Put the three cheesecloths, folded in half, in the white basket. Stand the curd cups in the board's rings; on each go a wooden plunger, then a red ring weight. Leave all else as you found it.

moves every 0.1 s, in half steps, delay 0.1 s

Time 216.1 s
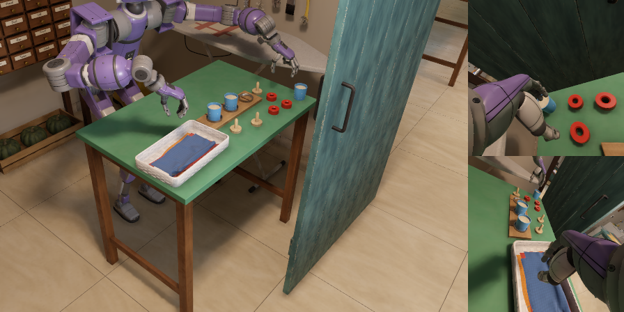C538 R459726604500600499596500528021t515529624i521564625m504565625r487565622e364690599 L571731703501600500404500529073t515497624i524409625m506410625r490460566e510696775

hold
L512504501
L525504503
L536506504499500502500
L544508505
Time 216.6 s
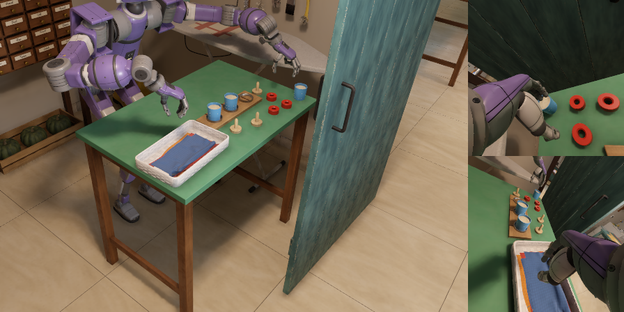C538 R459726604500600499596500528021t515529624i521564625m504565625r487565622e364690599 L573731704500600500404500529073t515497624i524409625m506410625r490460566e510696774

L545510506
L542512503
L539514504
L538516503
L533520502
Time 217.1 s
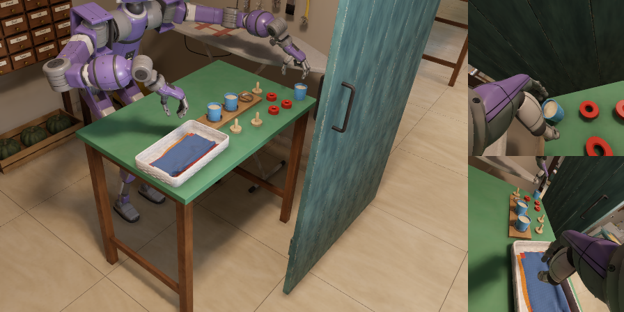C538 R459726604500600499596500528021t515529624i521564625m504565625r487565622e364690599 L583734704499600500404499529073t515497624i524409625m506410625r490460566e512697767

L532522501
L529528501
L526534502
L517540500
L509540501
